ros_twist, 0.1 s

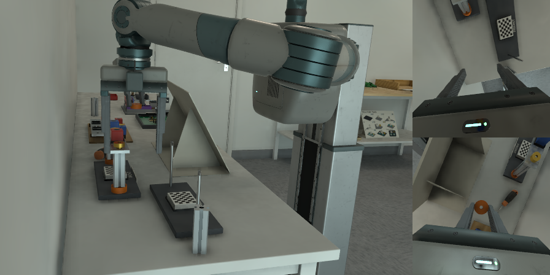R 474 -375 175, -7 33 -94, 98 19 0, 41. L 608 314 198, 0 0 -100, -99 17 0, 94. Base. Camera 761 1133 427, -35 -91 -24, -94 34 5

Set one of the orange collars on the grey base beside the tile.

right_twist: {linear: {x: -0.004, y: 0.239, z: 0.017}, angular: {x: 0.00, y: 0.00, z: 0.15}}
right_gripper: {position: 0.031}
left_twist: {linear: {x: 0.000, y: 0.000, z: 0.000}, angular: {x: 0.00, y: 0.00, z: 0.00}}
left_gripper: {position: 0.094}
cmd_vel: {linear: {x: 0.000, y: 0.000}, angular: {z: 0.00}}
